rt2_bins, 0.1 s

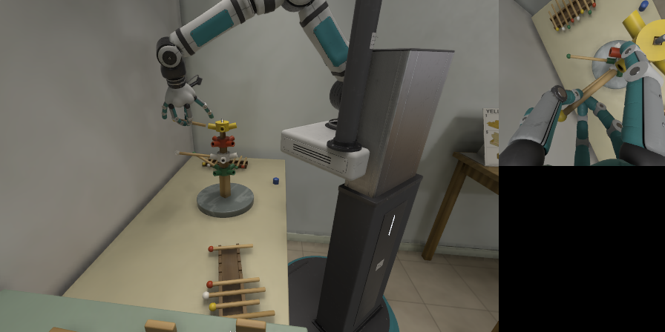R 450 433 364, 33 -24 -91, -75 51 -41, 6, tips 0 -10 146, 89 -29 145, 6 10 146, -6 10 146, -89 -29 145. Base. Camera -415 747 576, 75 -52 -41, -57 -82 0

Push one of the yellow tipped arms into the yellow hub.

0 127 127 127 125 131 124 223 128 128 128 128 128 128 128 128 128 128 128 128 128 128 128 128 128 128
